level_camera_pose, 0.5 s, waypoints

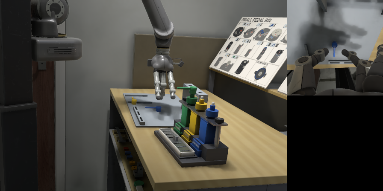R 94 320 1357, 1 100 -4, 14 -4 -99, 41, tips 0 -33 176, 30 124 157, 0 31 178, -30 119 162. Base. Camera 1234, 2 24 97, 100 -6 0
R523580589501600496514496401041t500500500i500500500m500500500r500500500 B500500500

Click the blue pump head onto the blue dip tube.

R523594589501600497516497401041r500506494
